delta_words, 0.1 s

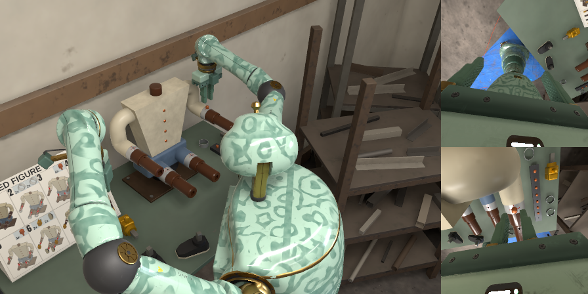R -28 938 1506, 0 100 1, 69 -1 72, 22. L -260 756 754, 0 100 0, 15 0 99, 110. Base. Camera 1268, 1 61 79, 100 -2 0

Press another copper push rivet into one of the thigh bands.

R right 4 up 1 cw 4 L right 0 B500500500
